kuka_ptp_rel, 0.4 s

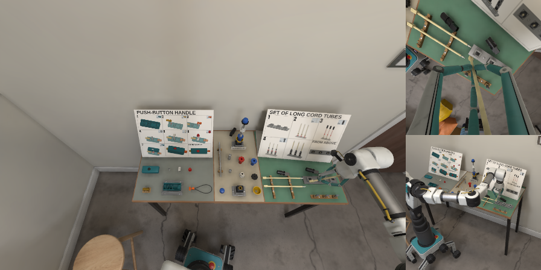R joints 109 64 -104 89 101 -83 94, 621 -450 109, 3 12 -99, 33 -94 -11, 4, tips 0 -10 198, 6 5 198, -6 5 199. Torso joints 263. Base. Camera 142 12 1014, 51 17 -84, 32 -95 -1

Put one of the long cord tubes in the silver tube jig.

PTP_REL {A1 0.27, A2 -3.73, A3 -4.18, A4 -2.99, A5 -14.47, A6 0.50, A7 3.10}
GRIP(0.0)
SET_torso({t1 -0.8})
